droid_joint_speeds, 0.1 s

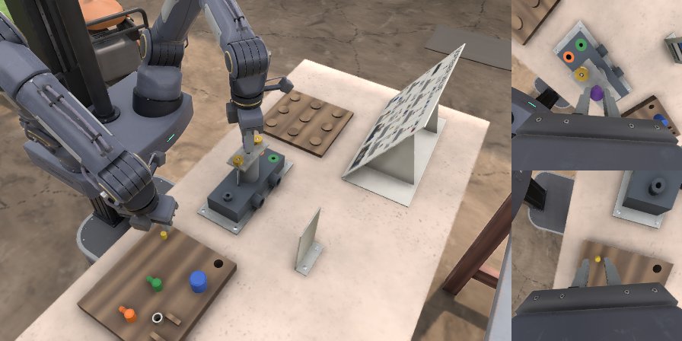R joints -3 24 -14 96 -1 65 61, 443 -256 83, -9 24 -97, 94 34 0, 27. L joints -30 43 1 68 -18 80 -99, 510 -4 164, 1 0 -100, 71 -70 1, 22. Torso joints 437. Base. Camera 890 -570 806, -36 57 -73, 84 54 1

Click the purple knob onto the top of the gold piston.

[0.00, 0.00, 0.00, 0.00, 0.00, 0.00, 0.00, 0.76, 0.00, 0.00, 0.00, 0.00, 0.00, 0.00, 0.00, 0.91, 0.000, 0.000, 0.000, 0.00]
